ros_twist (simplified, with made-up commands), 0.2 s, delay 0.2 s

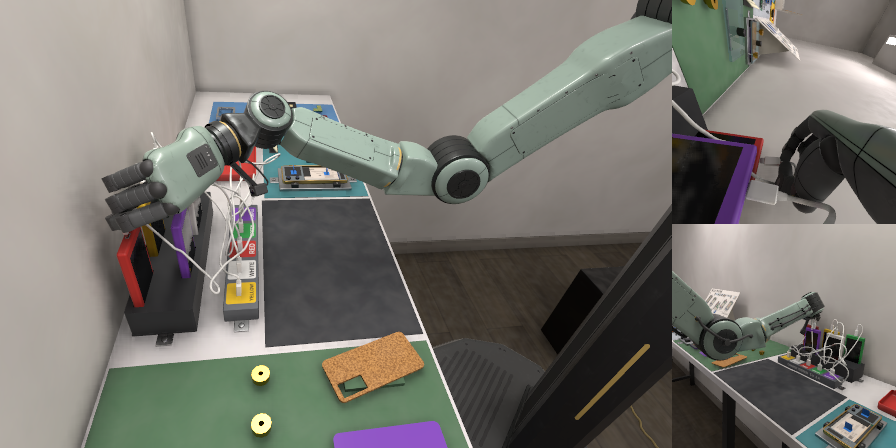R 578 670 199, 59 71 -39, -67 70 26, 0, tips 22 49 128, 27 61 130, 8 54 76, -14 52 68. Base. Camera 107 832 532, 44 -66 -61, -79 -61 9

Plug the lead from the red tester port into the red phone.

twist: {linear: {x: 0.000, y: 0.000, z: -0.007}, angular: {x: 0.00, y: 0.00, z: 0.00}}
gripper: {position: 0.000}
thumb: {thumb_x: 0.000, thumb_y: 0.000, thumb_z: 0.000}
index: {index_x: 0.000, index_y: 0.000, index_z: 0.000}
middle: {middle_x: 0.000, middle_y: 0.000, middle_z: 0.000}
ring: {ring_x: 0.000, ring_y: 0.000, ring_z: 0.000}
cmd_vel: {linear: {x: 0.000, y: 0.000}, angular: {z: 0.00}}
